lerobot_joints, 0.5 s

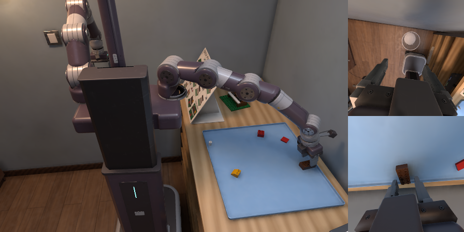R joints 113 86 3 34 16 43 133, -143 -777 50, 8 -30 -95, 97 23 0, 44. L joints 5 29 22 90 0 38 -5, 477 225 197, 0 0 -100, 0 -100 0, 94. Torso joints 798. Base. Camera -866 -194 886, 79 0 -62, -2 -100 -4
{"right_j1.pos": 113.0, "right_j2.pos": 85.6, "right_j3.pos": 3.2, "right_j4.pos": 34.2, "right_j5.pos": 16.1, "right_j6.pos": 43.3, "right_j7.pos": 133.4, "right_grip.pos": 47, "left_j1.pos": 5.2, "left_j2.pos": 29.3, "left_j3.pos": 22.1, "left_j4.pos": 90.3, "left_j5.pos": 0.0, "left_j6.pos": 38.3, "left_j7.pos": -5.2, "left_grip.pos": 100, "t1.pos": 797.8, "forward.pos": 0.0, "left.pos": 0.0, "turn_left.pos": 0.0}

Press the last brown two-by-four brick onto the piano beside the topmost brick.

{"right_j1.pos": 113.4, "right_j2.pos": 94.5, "right_j3.pos": -1.3, "right_j4.pos": 26.9, "right_j5.pos": 15.5, "right_j6.pos": 46.1, "right_j7.pos": 134.0, "right_grip.pos": 47, "left_j1.pos": 5.2, "left_j2.pos": 29.3, "left_j3.pos": 22.1, "left_j4.pos": 90.3, "left_j5.pos": 0.1, "left_j6.pos": 38.3, "left_j7.pos": -5.3, "left_grip.pos": 100, "t1.pos": 797.8, "forward.pos": 0.0, "left.pos": 0.0, "turn_left.pos": 0.0}
